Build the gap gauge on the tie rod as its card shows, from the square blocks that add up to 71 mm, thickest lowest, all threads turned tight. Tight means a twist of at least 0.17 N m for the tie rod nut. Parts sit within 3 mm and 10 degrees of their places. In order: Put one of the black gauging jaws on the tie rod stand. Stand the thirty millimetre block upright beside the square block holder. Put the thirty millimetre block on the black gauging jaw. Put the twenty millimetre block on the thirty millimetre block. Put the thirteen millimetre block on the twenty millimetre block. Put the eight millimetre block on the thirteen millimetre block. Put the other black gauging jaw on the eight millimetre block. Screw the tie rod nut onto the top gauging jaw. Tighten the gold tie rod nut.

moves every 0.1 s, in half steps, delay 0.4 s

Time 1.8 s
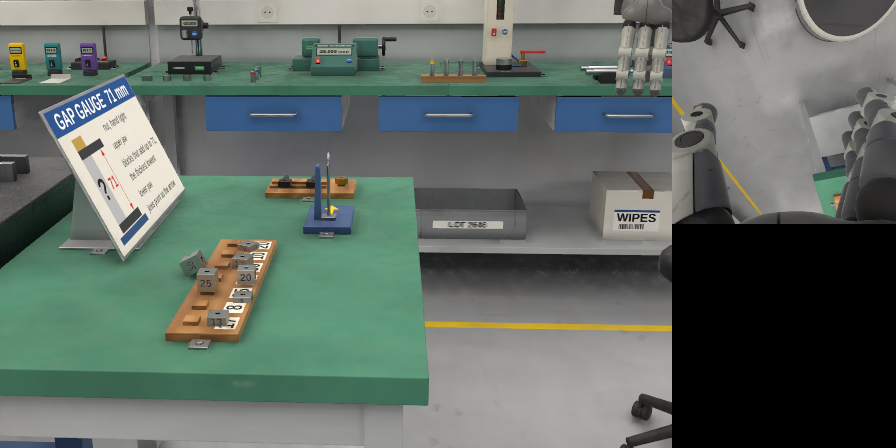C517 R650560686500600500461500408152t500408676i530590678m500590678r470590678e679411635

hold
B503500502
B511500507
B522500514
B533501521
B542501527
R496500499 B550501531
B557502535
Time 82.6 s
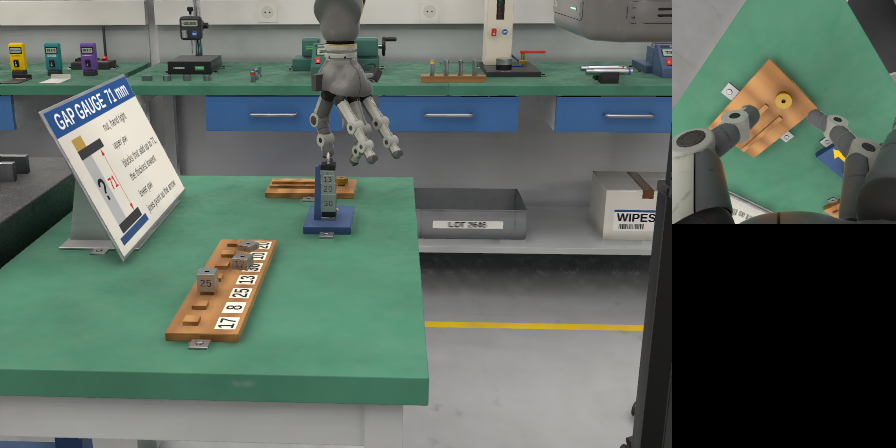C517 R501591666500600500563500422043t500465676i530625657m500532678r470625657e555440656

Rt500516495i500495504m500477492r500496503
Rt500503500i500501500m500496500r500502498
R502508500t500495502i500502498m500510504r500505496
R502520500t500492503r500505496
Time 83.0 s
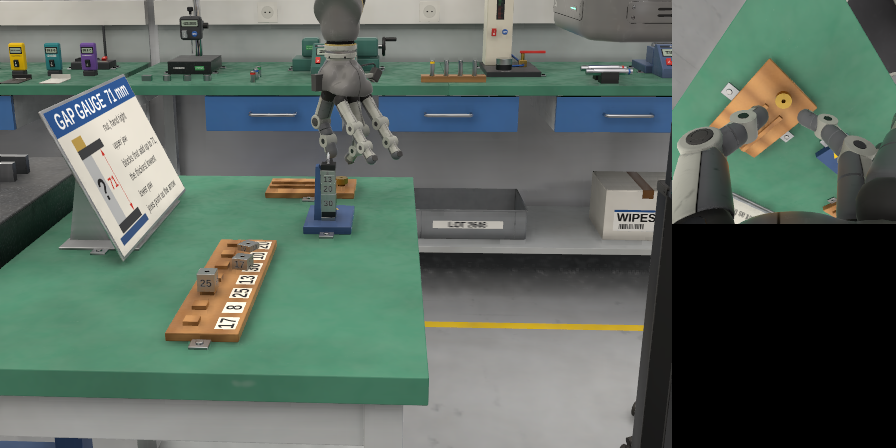C517 R501591666500600500563500422031t500470675i530623658m500525677r470622659e555440656

R500534500r500504496
R500546500
R500544502
R500528500
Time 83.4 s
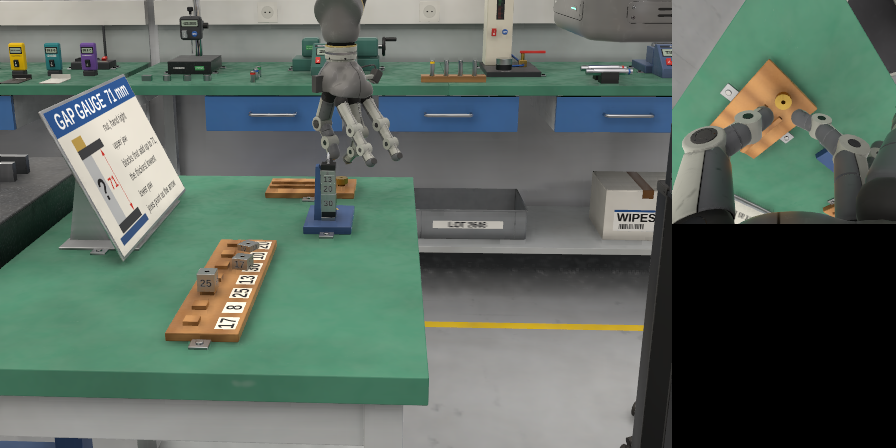C517 R502593665500600500563500422028t500473675i530624658m500524678r470623658e555442656

R500514500
hold
R500502500
hold
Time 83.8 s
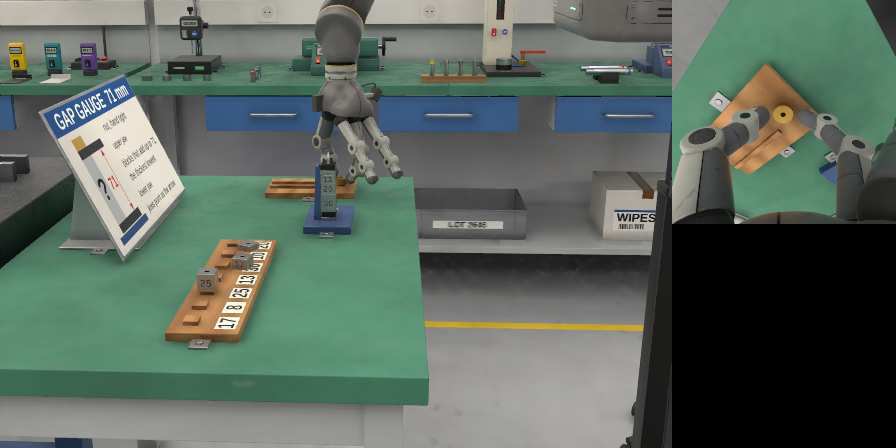C517 R502602666500600500563499422032t500471676i530624657m500527678r470625657e551448657

hold
hold
Rt500505500m500495500
hold
Rt500505500m500495500
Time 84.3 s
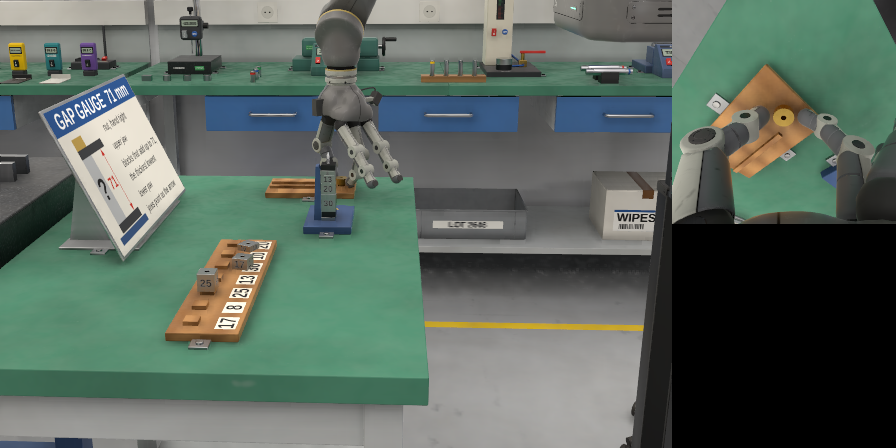C517 R501603666500600500563500422032t500471676i530624657m500527678r470625657e551449657

Rt500505500m500495500
Rt500505500m500495500
Rt500502499m500495498r500499501
Rt500507497i500495504m500487495r500495505
Rt500512495i500493506m500480491r500493506
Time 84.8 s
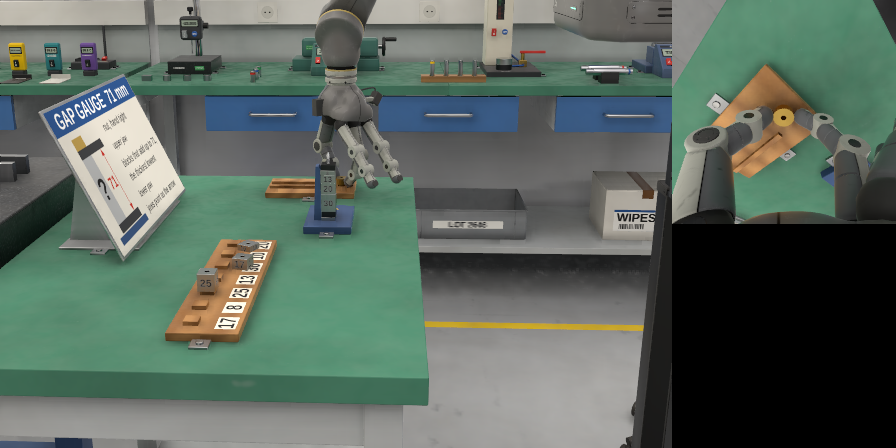C517 R501603666500600500563500422022t500476676i530624657m500522678r470625657e551449657

R500492500t500514495i500492506m500479491r500493506
R500480500t500514495i500492506m500479491r500492506
R499462488500496500500i500492506m500479492r500492506
R497444470500488500500i500492505r500492506
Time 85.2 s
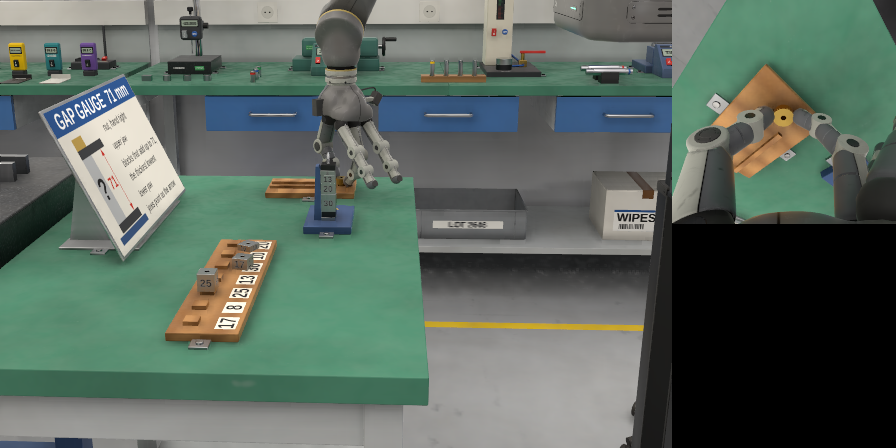C517 R502603666500600500563500422019t500477676i530620660m500520678r470621660e551449657

R495432443500478500500i500492505r500492505
R493430417500468500500i500492505r500493505
R492432403500460500500i500492505r500494503
R490434401500458498500i500492504r500496502
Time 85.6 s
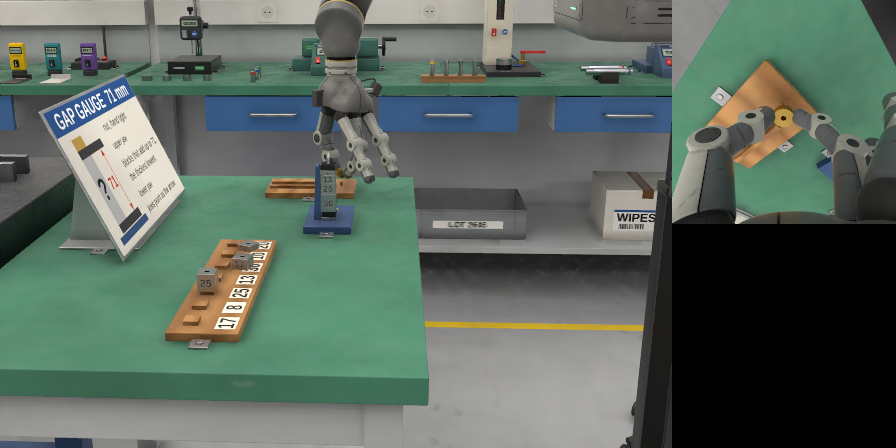C517 R501595663500600500566500425019t500477675i530610668m500520678r470611668e553442655

R491436397500458498500i500493504r500499500
R491442395500456500500i500494503r500496502
R491452395500456500500
R491466397498458498500
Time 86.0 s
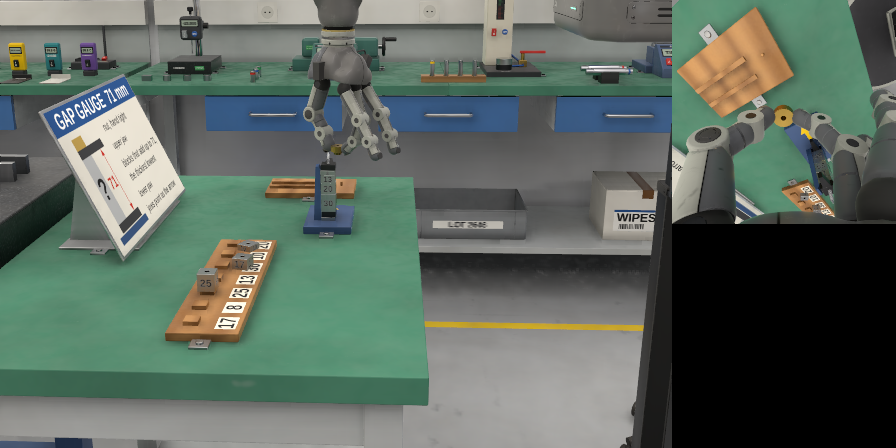C517 R499580643499600500584501446018t500477675i530601674m500519678r470603673e554428645

R491484411498464498500r500497501
R492502429500472498500
R494512451500480500500r500497501
R498518478
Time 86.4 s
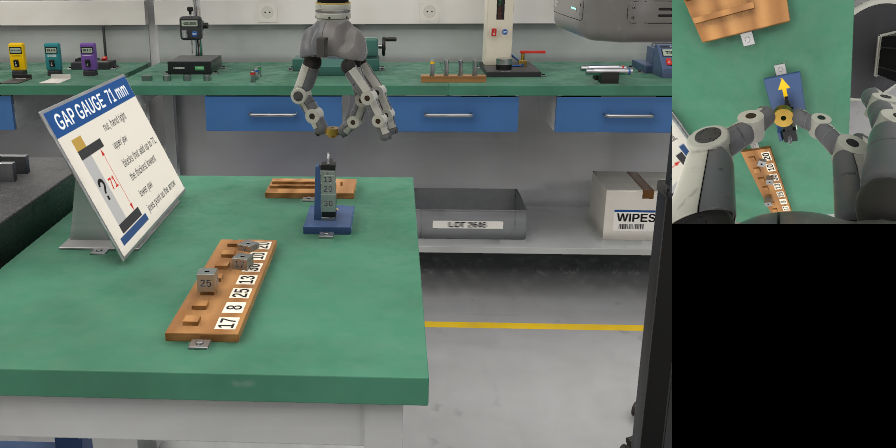C517 R497569619499600501597501477018t500477675i530595676m500519678r470600674e553420634

R500514494498498500500
R500506500
hold
R500500500
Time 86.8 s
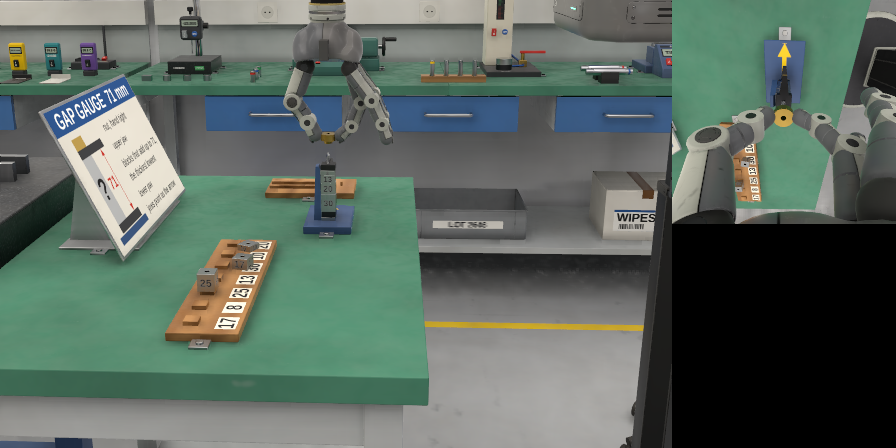C517 R496571608500600501600500493018t500477675i530595676m500519678r470596676e549421630

hold
hold
hold
R500504500
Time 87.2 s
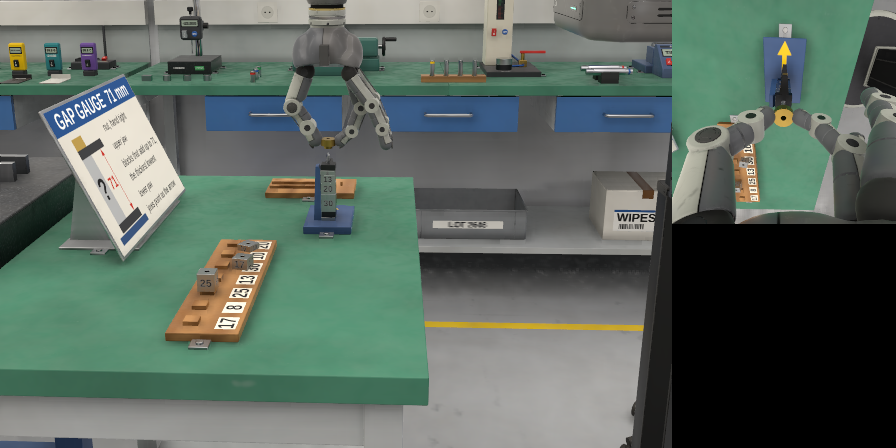C517 R496572608500600500600500493018t500477675i530595676m500519678r470596676e548422630

R500508502
R500510502500498500500
R500512502
R502516500
R500518500
R500516500
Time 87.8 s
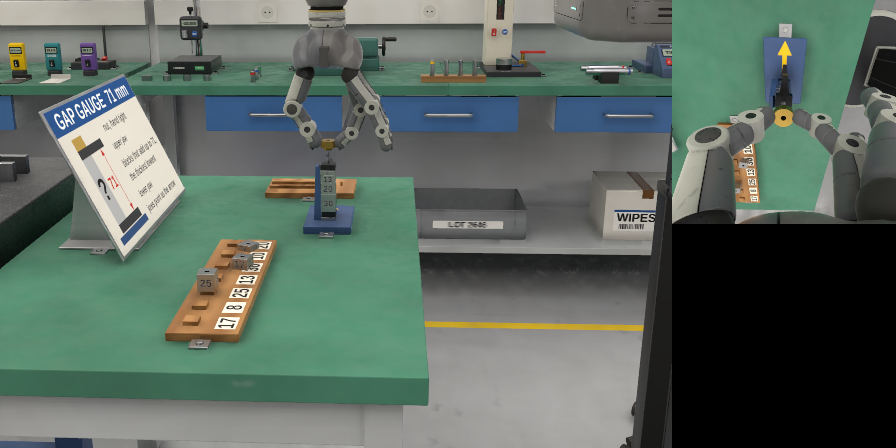C517 R496573609500600500600500493018t500477675i530595676m500519678r470596676e547423631

R500512500
R500506500
hold
hold
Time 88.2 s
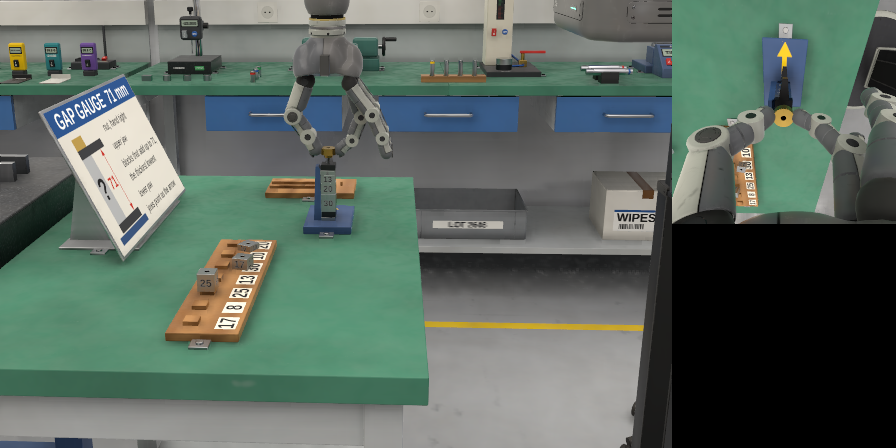C517 R496577609500600500600500493018t500477675i530595676m500519678r470596676e545425631

R500502500500532500500
R500502500500566500500
R500502500500590500500
R500502498500604500500
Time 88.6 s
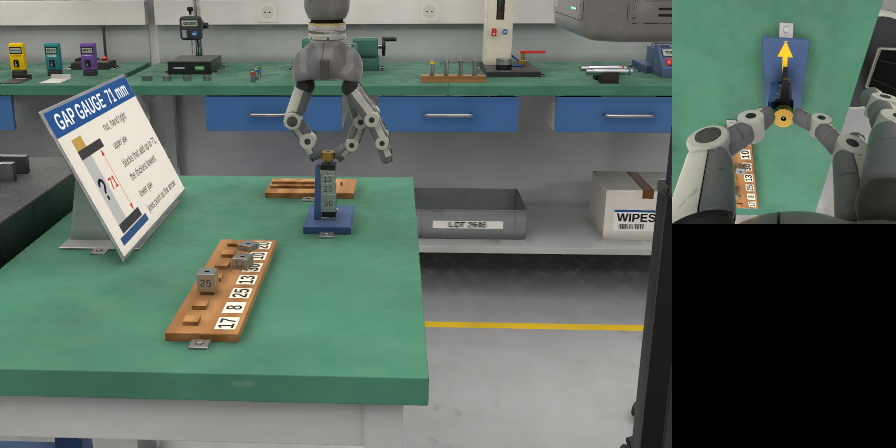C517 R496578609500600500600500494018t500478675i530595676m500519678r470596676e545425631

R500502498500612502500
R500500500500616500500
R500500500500616500500
R500502500500614500500
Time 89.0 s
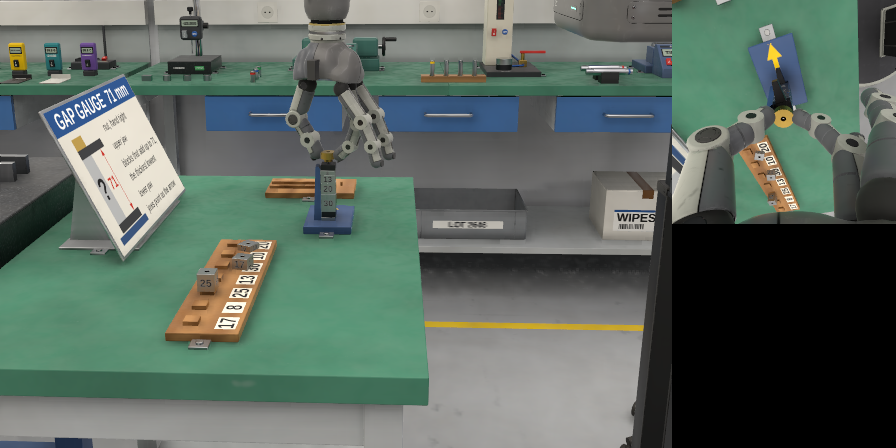C517 R496578608500600500583500444018t500478675i530595676m500519677r470596676e543423625

R500500500500614500500
R500500500500614500500
R500500500500616500500
R500500500500614500500
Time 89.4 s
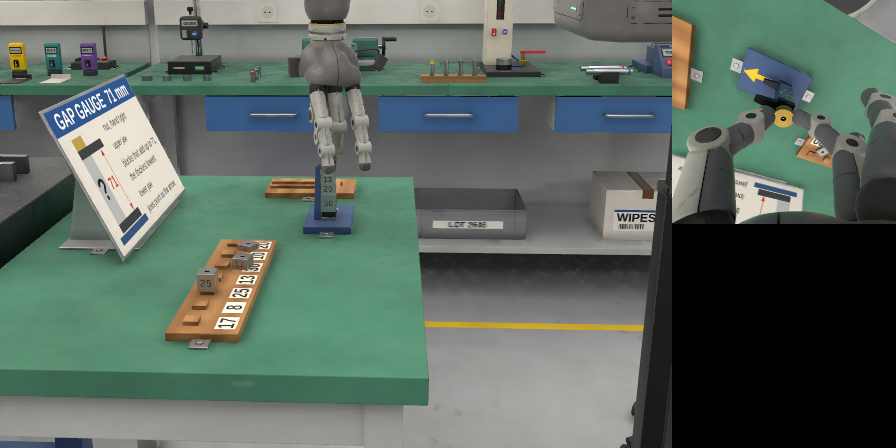C517 R496578608500600500509500400018t500478675i530595676m500519677r470596676e541421616

R500500500500614500500
R500500500500614500500
R500500500500614500500
R500500502500614500500
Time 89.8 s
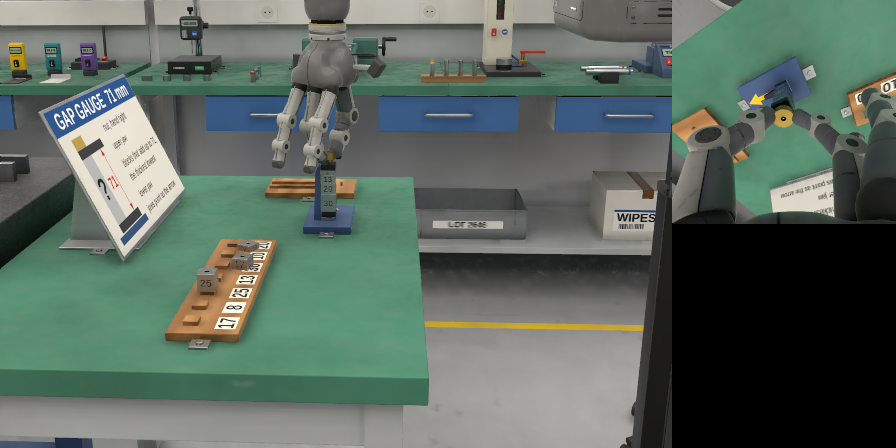C517 R496578608500600500428500431018t500478675i530595676m500519677r470596676e539420607

R500500502500614500500
R500500500500612500500e490506449
R500500500500612500500
R500500500500614500500
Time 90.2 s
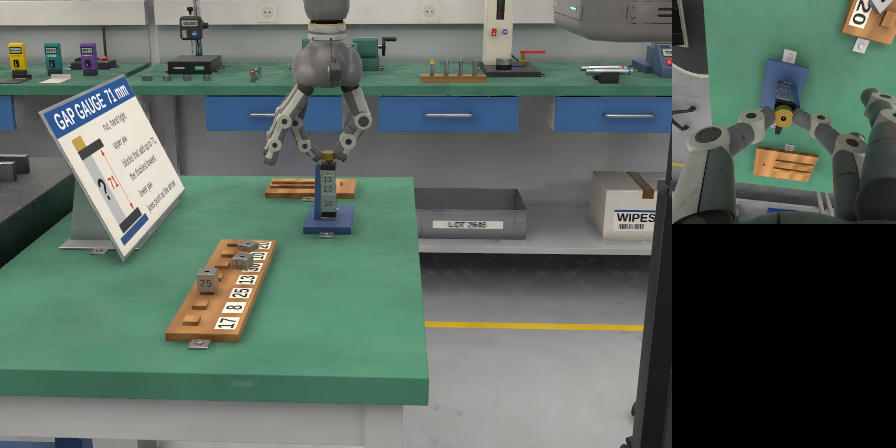C517 R496578608499600500401499513017t500478675i530595676m500519677r470596676e538420597

R500500502500614500500
R500500502500614500500
R502500500500612500500
R502500500500612500500
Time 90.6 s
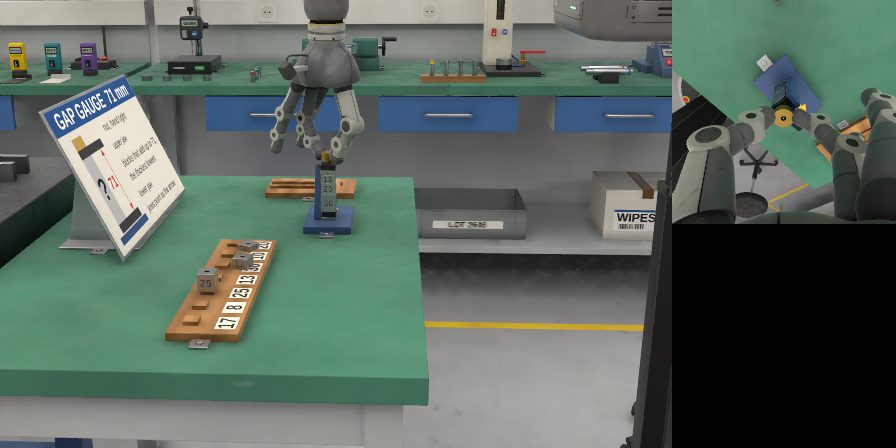C517 R496578608500600500457500590017t500478675i530595676m500519677r470596676e536421586

R502500500500612500500
R502500500500612500500
R502500500502614500500
R502500500502614500500
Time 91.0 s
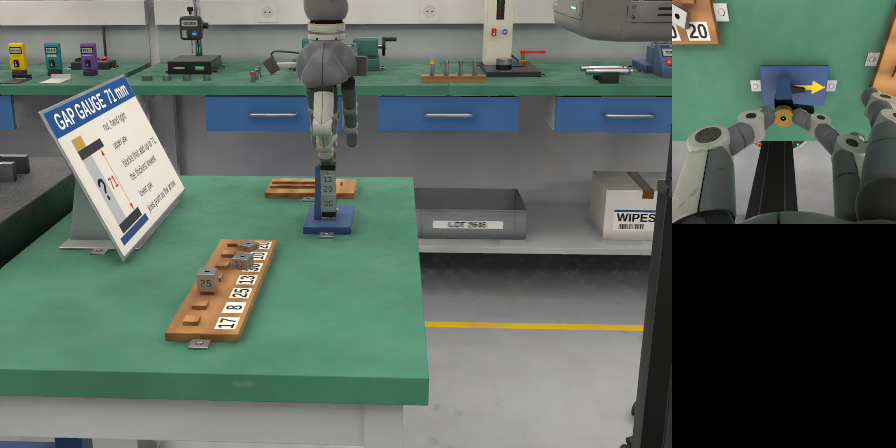C517 R496578609500600500532500595017t500478675i530595676m500519677r470596676e535424575

R500500500500614500500
R500500500500612500500
R500500500500602500500
R500500500500588500500
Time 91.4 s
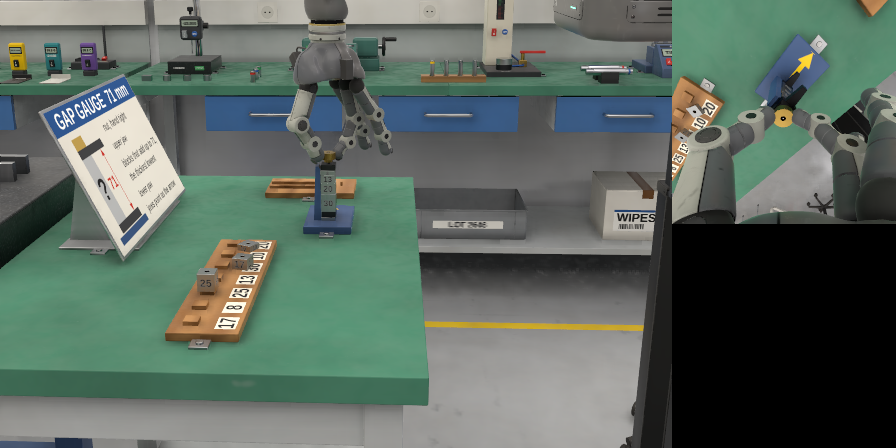C517 R496578609500600500597500525017t500478675i530595676m500519677r470596676e534430561

R500500500500552500500
R500500500500516500500
R500500500500502500500
hold
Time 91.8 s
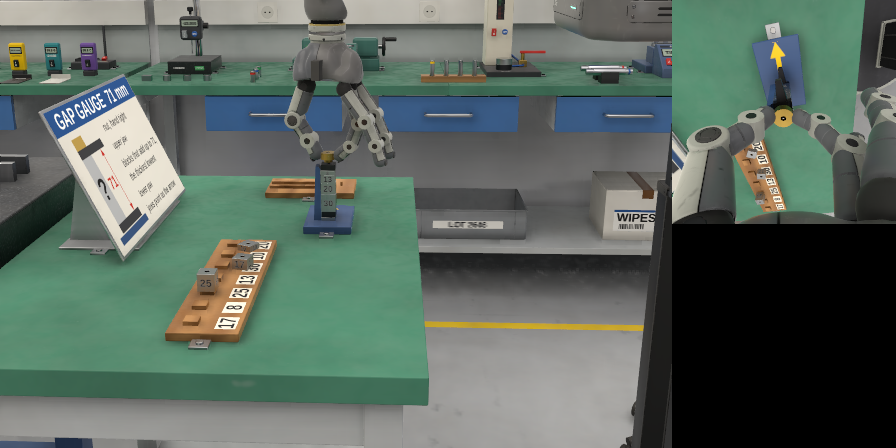C517 R496578608500600500589500455017t500478675i530595676m500519677r470596676e533438551

R500500500500500500500t500511496m500484494r500499500
Rt500504499m500494498
R500500500500496500500t500499500m500501500r500501500
R500500500500472500500t500498500m500502500r500501500
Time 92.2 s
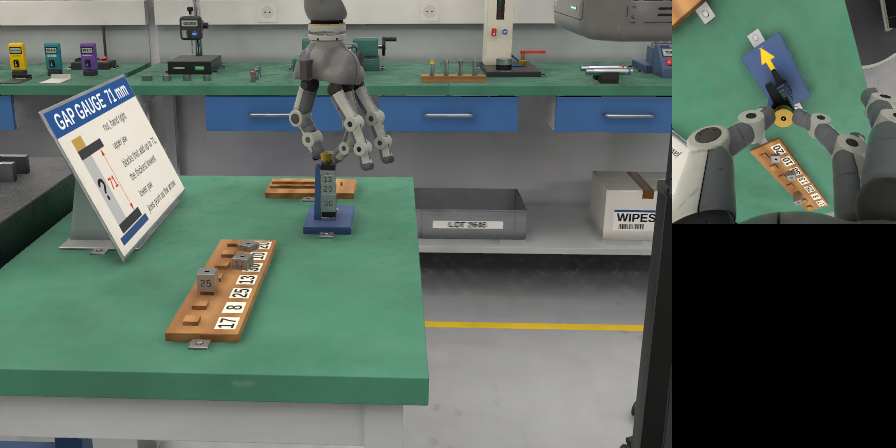C517 R496578608500600500581500442017t500478675i530595676m500519677r470596676e533439550

R500498500500444500500t500497500m500502500
R502498502500418500500t500497500m500503500
R502498502500400500500
R500498500500392500500i500504498m500502500r500503498
R500496500500390500500i500513493r500513493
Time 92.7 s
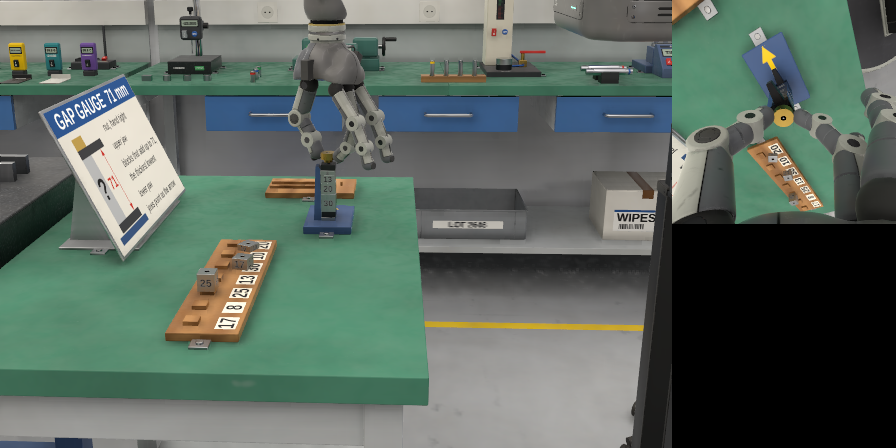C517 R496578608500600500589500455022t500476676i530595676m500522678r470596676e533436552

R500496500500392500500i500519489m500501500r500517490
R500498500498392500500t500499500i500518488m500501500r500516490
R500500500498392500500i500515489r500514490
R500500502500392500500i500511492m500501500r500511491
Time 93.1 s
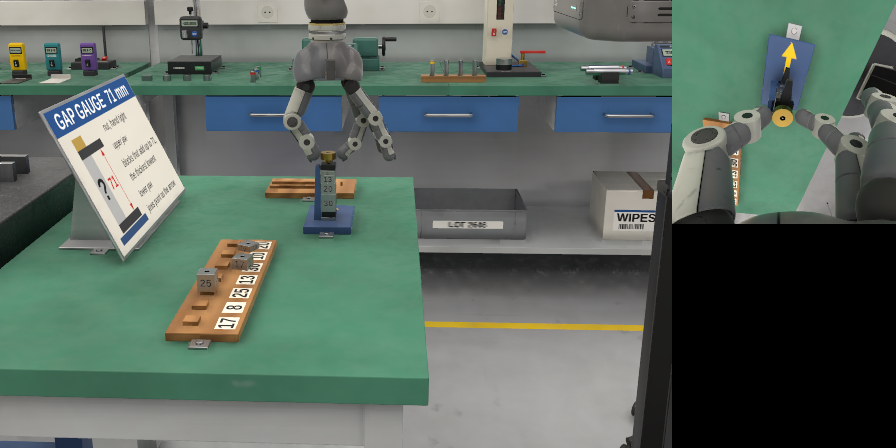C517 R496577608500600500595500530027t500473676i530597675m500524678r470598675e534429563

R500498500500392500500i500507494r500508494
R500498500500392500500i500503497
R500500500500392500500
R500500500498392500500i500502499
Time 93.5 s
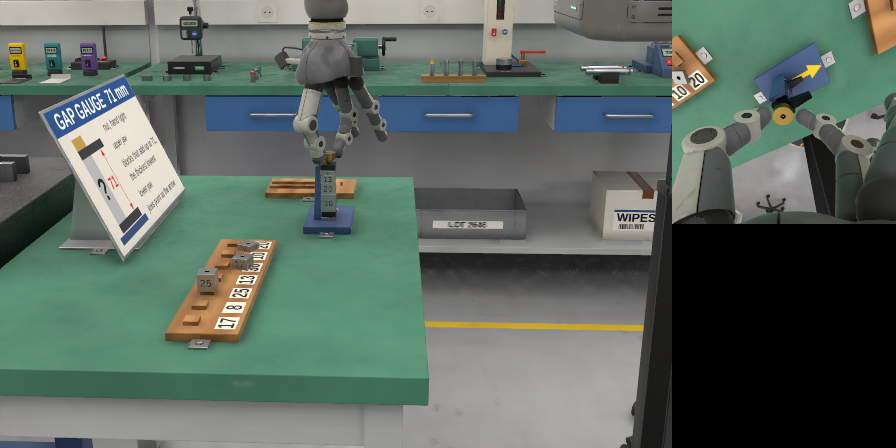C517 R496577609500600500541500591029t500473676i530619662m500525678r470618662e535423575

R500500500498392498500r500500499
R500500500500392500500
R500500500500394500500r500502498
R500498500500394500500r500505496
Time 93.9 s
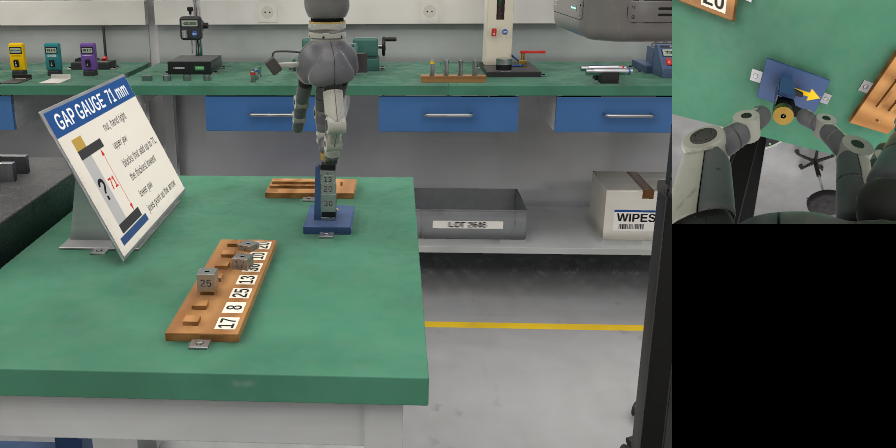C517 R496577608500600501458499591030t500472676i530624657m500526678r470624658e537420586

R500498500500392500500
R500500500500392498500r500503497
R500500500500394498500
R500500500498394500500
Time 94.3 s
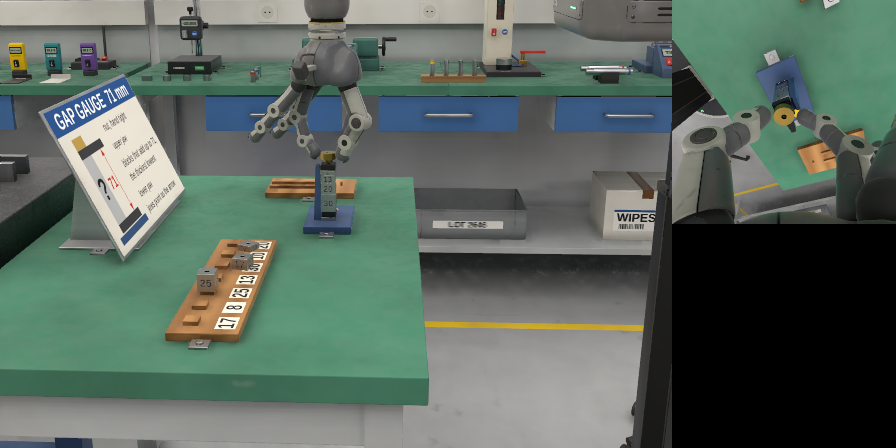C517 R496577608500600500404500529030t500472676i530625657m500526678r470621660e538419596

R500500500498392500500
R502500500500392500500
R500500500500394500500
R500500498500394500500
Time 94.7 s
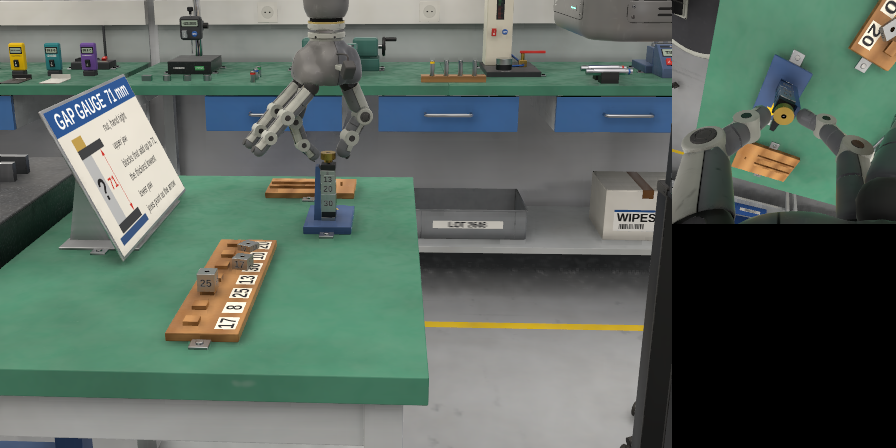C517 R496577608500600500415500448030t500472676i530625657m500526678r470625657e540419605

R500500500500392500500
R502500500500392500500
R502500500500394500500
R500500500500392500500
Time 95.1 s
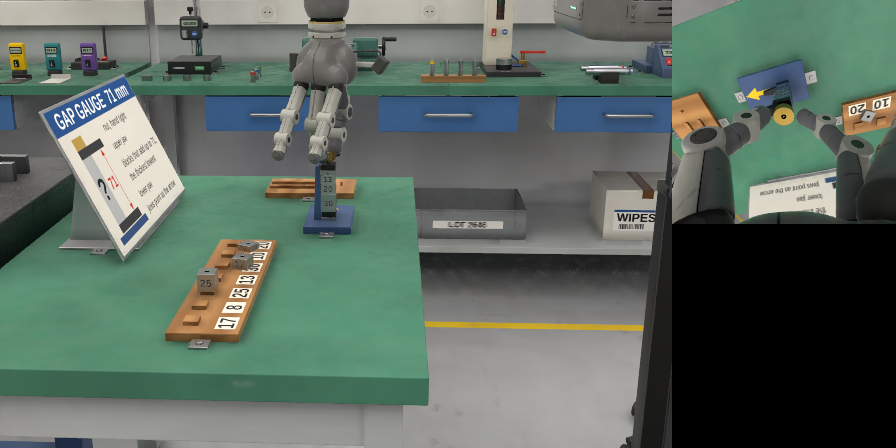C517 R496577608500600500482500402030t500472676i530625657m500526678r470625657e541420614

R500502500500392500500
R500502500500394500500
R500502500500404500500
R500504500500418500500
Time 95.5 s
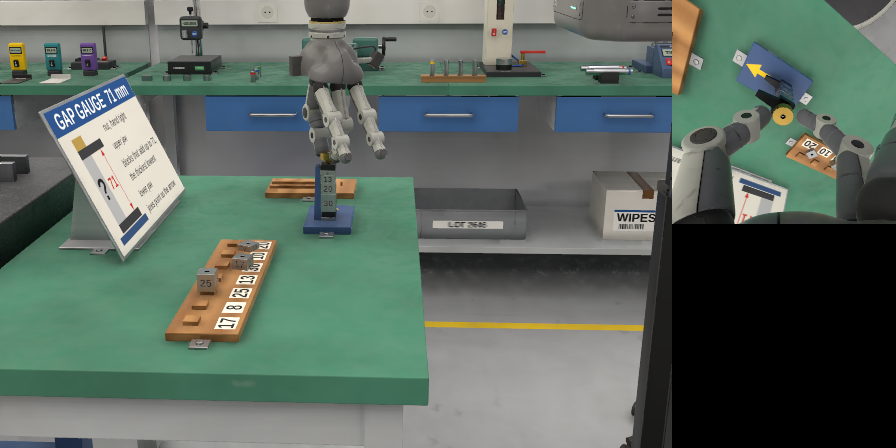C517 R496577608500600500562500421030t500472676i530625657m500526678r470625657e543422623

R500504500500450500500
R500500500500484500500
R500498500500498500500
hold
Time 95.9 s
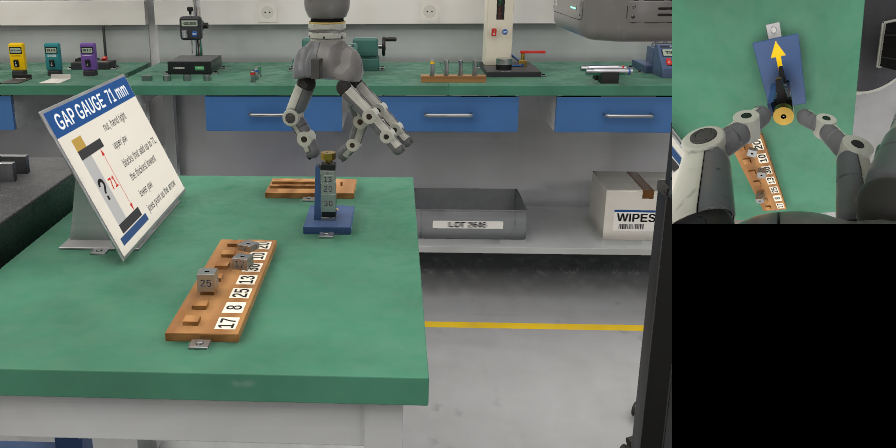C517 R496577608500600500599500487030t500472676i530625657m500526678r470625657e545425631

R500500500
Rt500503500m500497500
Rt500505500m500495500
Rm500495500
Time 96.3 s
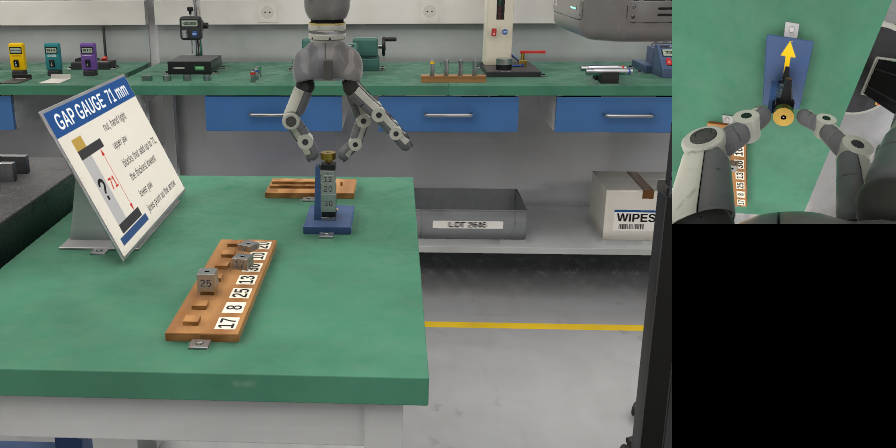C517 R496577608500600500600500503030t500472676i530625657m500526678r470625657e545426631

R500500500500502500500t500505500m500495500
Rt500500501m500495500
Rt500502499m500497499
R500500500500504500500t500507497i500497502m500489495r500495504
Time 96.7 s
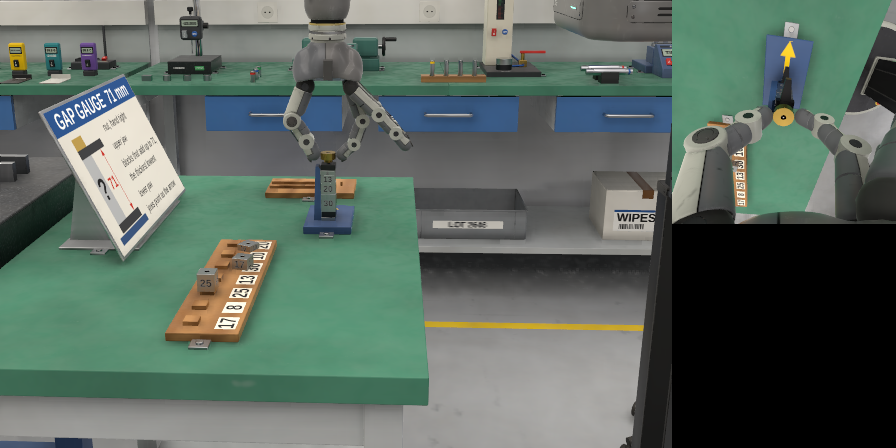C517 R496578608500600500600500502022t500476676i530625657m500522678r470625657e545426631

R500500500500528500500t500514495i500493506m500481492r500493506
R500500500500556500500t500516494i500493506m500478490r500493506
R500500500500582500500t500515494i500492506r500492506
R500498500500600500500i500492506m500478491r500492506
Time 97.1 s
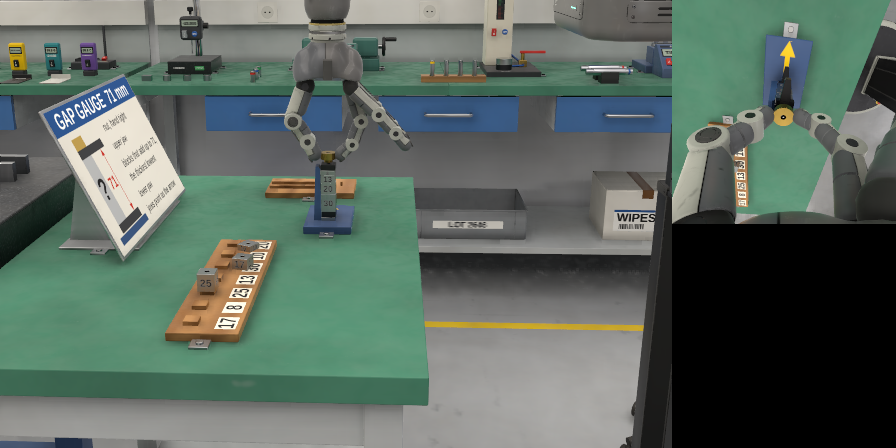C517 R496578608500600500600500500019t500477676i530624658m500519678r470624658e545426631

R500498500500608500500i500492506r500492505
R500498500500610500500i500492505r500492505
R500498500500610500500i500492505r500492505
R500498500500608500500i500492505r500492505
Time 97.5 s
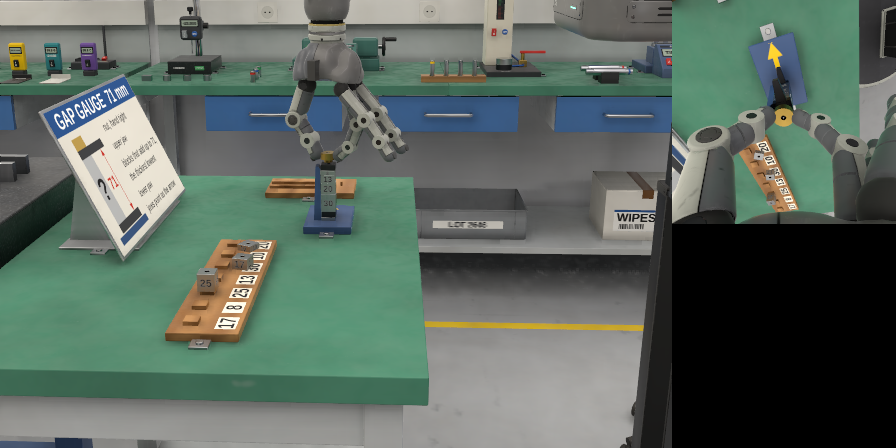C517 R496578608500600500583500444017t500478675i530614665m500519677r470614665e543424626

R500498500500608500500i500492504r500492505
R500498500500608500500r500492504
R500498500500608500500
R500498500500610500500i500496502r500496502e492494449
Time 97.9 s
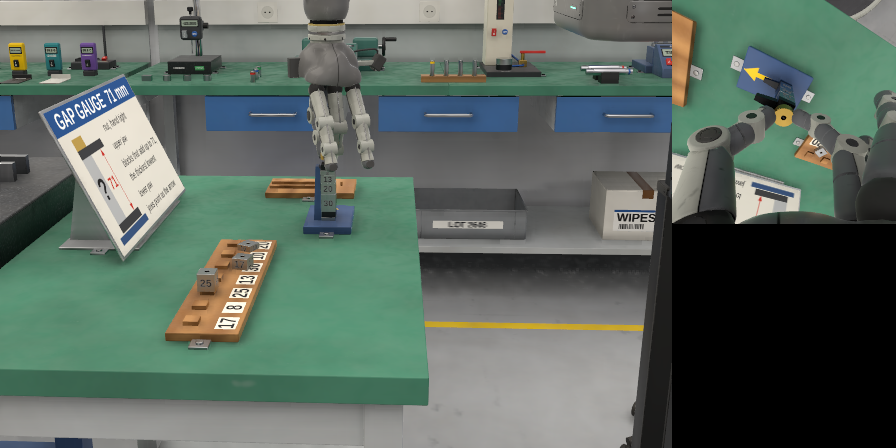C517 R496578608500600500513500401017t500478675i530605672m500519677r470604672e541421618

R500498500500610500500
R500498500502608500500
R500498500500608500500
R500498500500608500500
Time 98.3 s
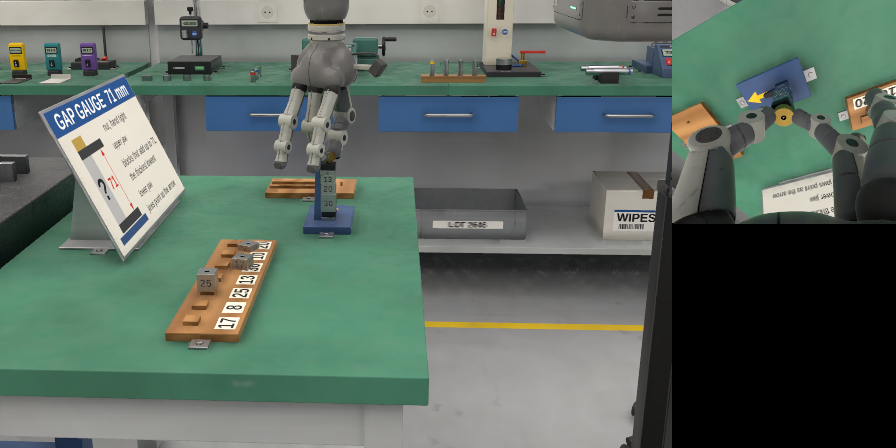C517 R496578608500600500434500425017t500478675i530598675m500519677r470597676e540420608

R500500500500608498500
R500500500500608500500
R500498500500608500500
R500498500500608500500
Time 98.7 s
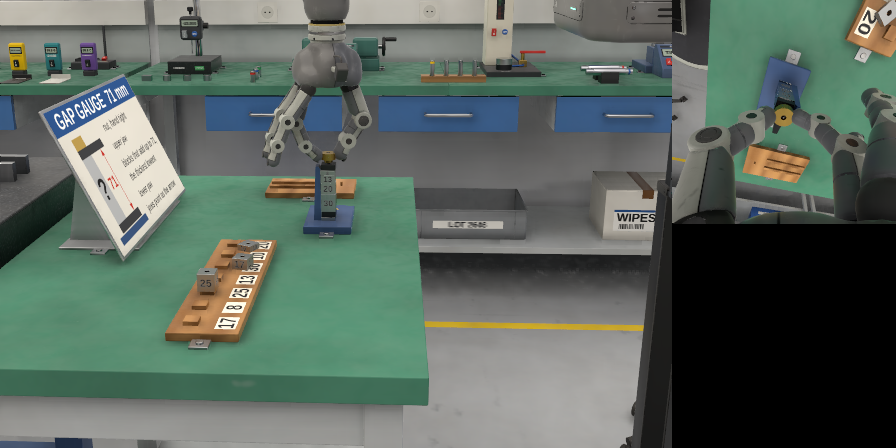C517 R496578608500600500400500500017t500478675i530595676m500519677r470595676e538420599

R500500500500608500500
R500498500500608500500
R500498500500608500500
R500500500500608500500
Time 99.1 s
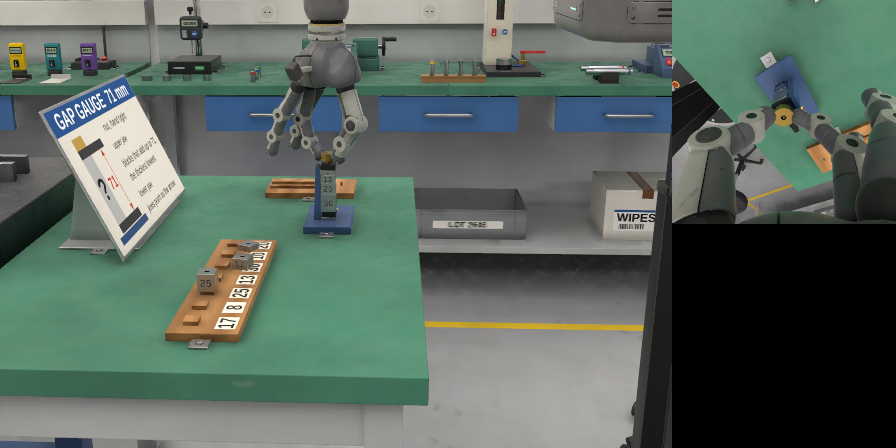C517 R496578608500600500434500575017t500478675i530595676m500519677r470595676e537421589

R500498500500608498500
R500498500500608498500
R500500500502608500500
R502498500502608500500
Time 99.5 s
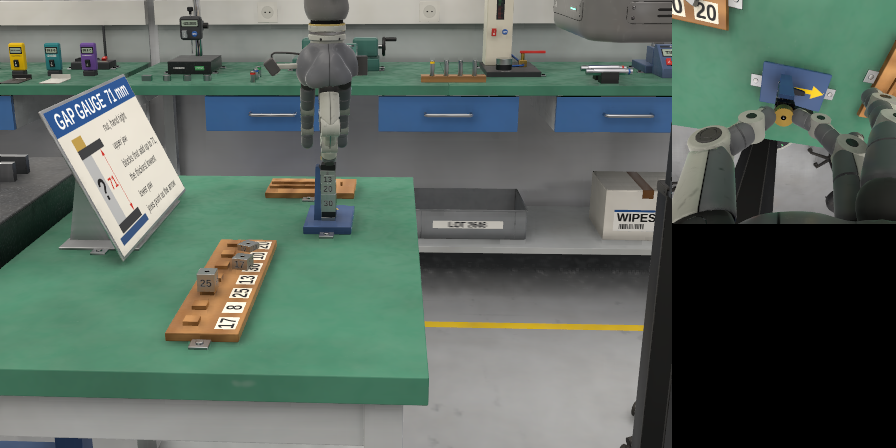C517 R496578608500600500523501597017t500478675i530595676m500519677r470595676e535423579

R502498500500610500500
R500500500500610500500
R500500500502608500500
R500498500502606500500
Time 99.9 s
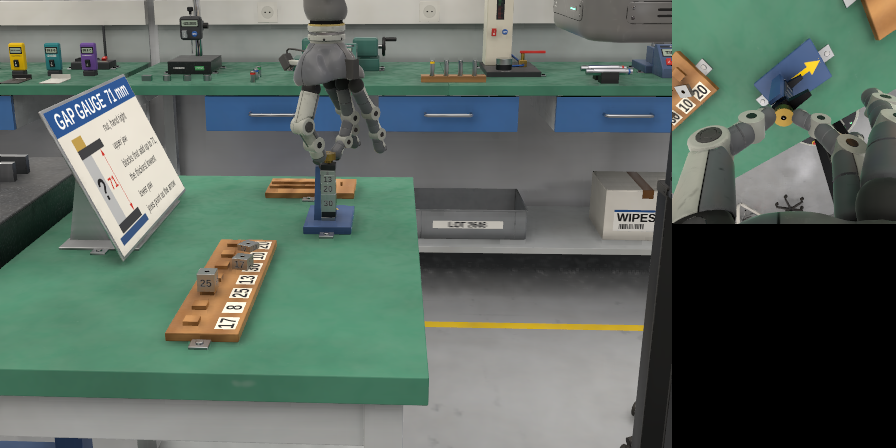C517 R496578608500600500583500556017t500478675i530595676m500519677r470595676e534428566

R500498500500598500500
R500500500500584500500
R500498500500550500500
R500498500500516500500
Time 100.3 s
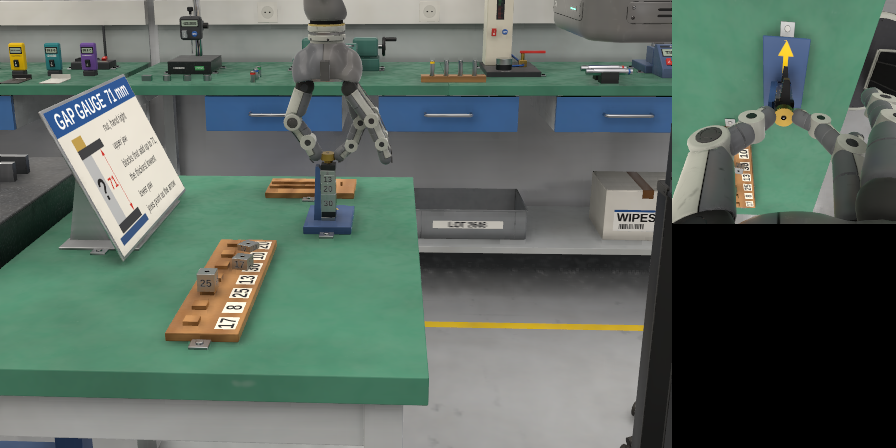C517 R496578608500600500594500466017t500478675i530595676m500519678r470595676e534435554

hold
hold
Rt500508497m500487495
R500498500502494500500t500501500m500499500
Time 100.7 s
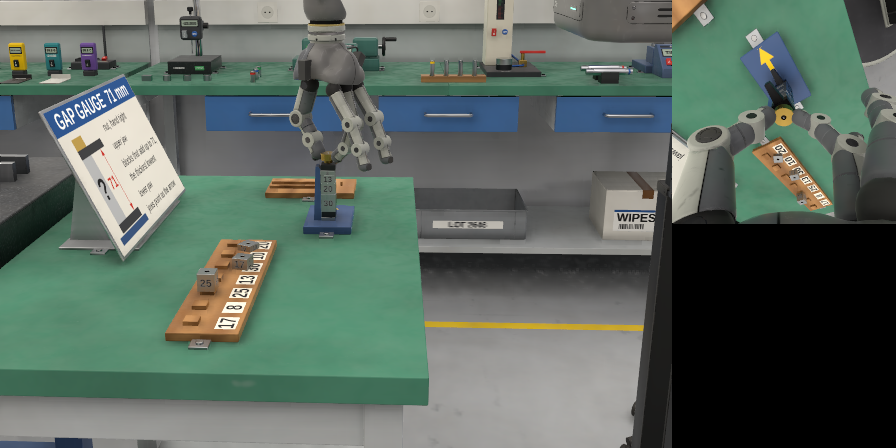C517 R496578608500600500579500439017t500478675i530595676m500519677r470595676e533440549

R502498500500470500500t500499500m500501500
R502498500500440500500t500497500m500502500
R502498500500414500500t500497500m500503500
R500496500500398500500t500497500
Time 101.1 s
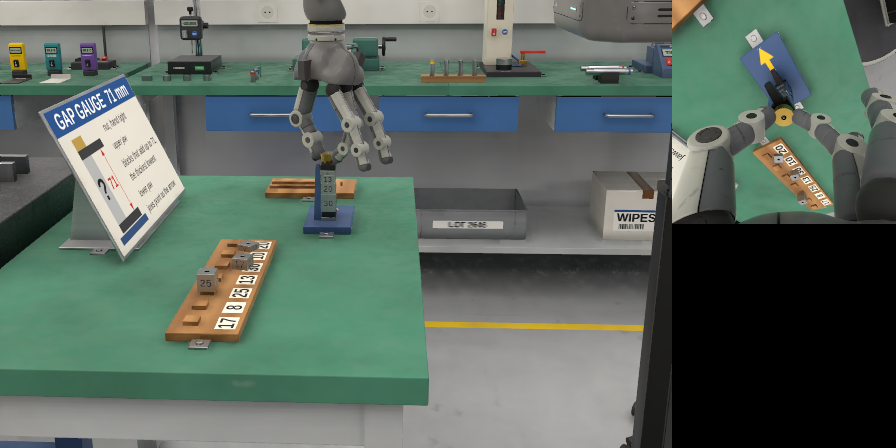C517 R496578608500600500580500440018t500478675i530595676m500520678r470595676e534439549

R500496500500392500500t500498499
R500498500500390500500i500507497m500502500r500507497
R502498502498390500500t500499500i500517491r500517490
R500498500498392500500i500517490m500502500r500521487
